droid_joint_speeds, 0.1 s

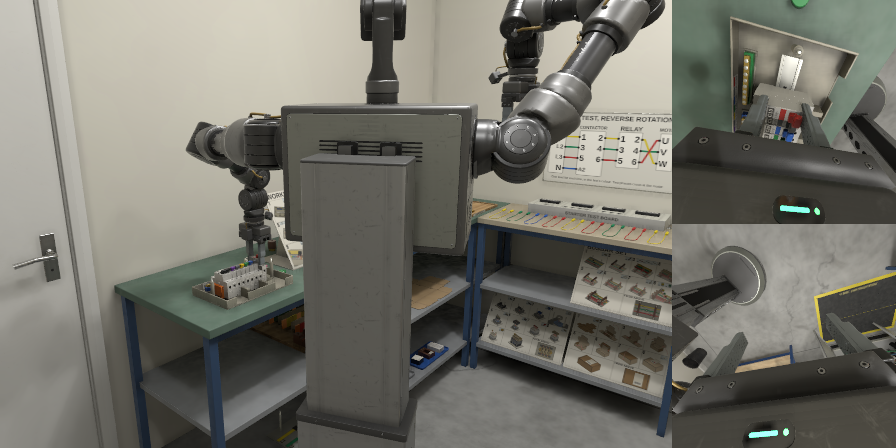R joints -29 147 61 115 -77 47 100, 419 -259 531, 0 0 -100, 90 -44 0, 110. L joints 87 56 -120 75 -58 6 -90, 503 537 89, 0 0 -100, -37 -93 0, 44. Torso joints 897. Base. Camera -948 -243 635, 92 31 -25, 32 -95 -1

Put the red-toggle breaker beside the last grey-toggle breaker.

[0.00, 0.01, 0.00, -0.01, 0.00, 0.00, 0.00, 0.00, -0.12, -0.03, 0.00, -0.07, 0.10, -0.01, -0.02, 0.69, -0.001, 0.000, 0.000, 0.00]
